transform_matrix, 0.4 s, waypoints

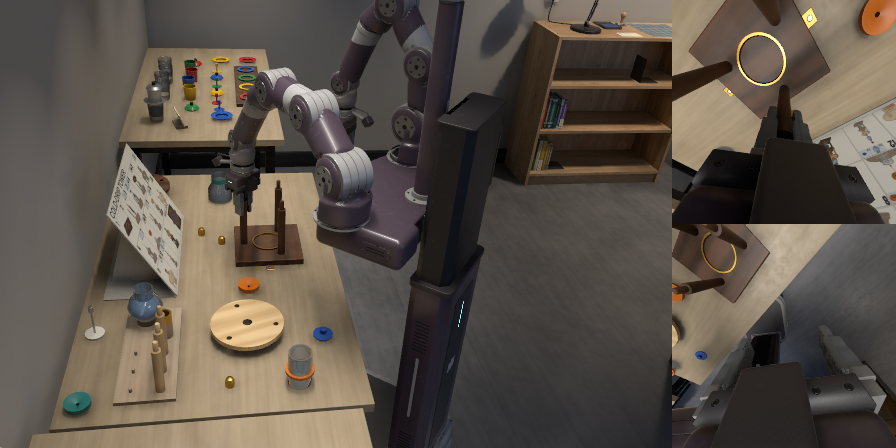R 290 -211 292, 0 0 -100, 5 -100 0, 94. L 491 -5 139, 1 0 -100, 16 99 0, 21. Base. Camera -521 1299 1103, 40 -75 -52, -86 -50 6
right matrix: 0.999 0.051 -0.002 0.290 0.051 -0.999 0.000 -0.211 -0.002 0.000 -1.000 0.292; gripper: 0.094
left matrix: -0.987 0.159 0.007 0.491 0.159 0.987 0.000 -0.005 -0.007 0.001 -1.000 0.139; gripper: 0.021
base: 0.000 0.000 0.000

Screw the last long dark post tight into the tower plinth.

right matrix: 0.998 0.060 -0.001 0.289 0.060 -0.998 0.000 -0.211 -0.001 0.000 -1.000 0.292
left matrix: -0.980 0.199 0.008 0.491 0.199 0.980 -0.001 -0.005 -0.008 0.001 -1.000 0.139; gripper: 0.034
